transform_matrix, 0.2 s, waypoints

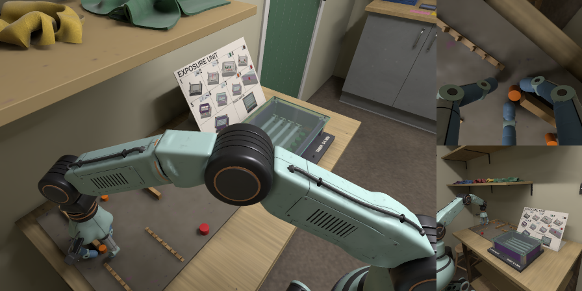R 552 298 28, -5 0 -100, 100 8 -5, 35, tips 0 -26 146, 22 13 147, -22 13 146. Base. Camera 116 413 690, 44 -61 -66, -80 -60 2
matrix: -0.080 0.995 -0.052 0.552 0.997 0.080 -0.002 0.298 0.002 -0.052 -0.999 0.028; gripper: 0.035; thumb: 0.000 -0.026 0.146; index: 0.022 0.013 0.147; middle: -0.022 0.013 0.146
base: 0.000 0.000 0.000

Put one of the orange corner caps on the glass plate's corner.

matrix: -0.080 0.995 -0.051 0.552 0.997 0.080 -0.002 0.298 0.003 -0.051 -0.999 0.026; middle: -0.022 0.013 0.147
